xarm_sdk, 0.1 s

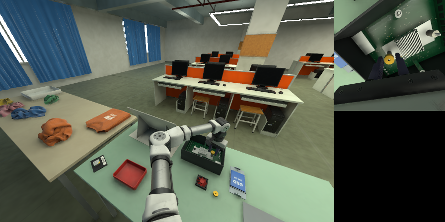R 789 -201 73, 0 0 -100, 58 82 0, 31. Base. Camera 259 15 671, 85 14 -51, 16 -99 0
arm.set_servo_cartesian([788.7, -201.4, 73.5, 179.7, 0.0, 144.6])
arm.set_gripper_position(238)
base.move(0.0, 0.0, 0.0)

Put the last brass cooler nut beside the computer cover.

arm.set_servo_cartesian([788.9, -202.0, 73.5, 179.8, 0.0, 131.3])
arm.set_gripper_position(0)
base.move(-0.1, 0.0, 0.0)
